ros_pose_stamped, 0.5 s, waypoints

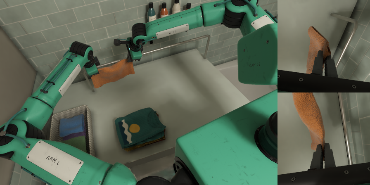R 738 84 299, 48 22 -85, 88 -12 46, 5. L 741 281 297, 46 -7 -89, 89 3 46, 5. Base. Camera 31 258 820, 65 -18 -74, -39 -91 -13
right_pose: {position: {x: 0.7381, y: 0.0844, z: 0.2992}, orientation: {x: 0.702, y: 0.657, z: 0.260, w: 0.087}}
right_gripper: {position: 0.0050}
left_pose: {position: {x: 0.7407, y: 0.2808, z: 0.2973}, orientation: {x: 0.683, y: 0.690, z: 0.141, w: 0.194}}
left_gripper: {position: 0.0055}
base: {forward: 0.0000, left: 0.0000, turn_left: 0.000}

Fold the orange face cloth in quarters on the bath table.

right_pose: {position: {x: 0.7377, y: 0.0702, z: 0.3005}, orientation: {x: 0.702, y: 0.656, z: 0.264, w: 0.082}}
right_gripper: {position: 0.0000}
left_pose: {position: {x: 0.7401, y: 0.2665, z: 0.3007}, orientation: {x: 0.684, y: 0.690, z: 0.145, w: 0.189}}
left_gripper: {position: 0.0045}
base: {forward: -0.0091, left: -0.0614, turn_left: -0.113}
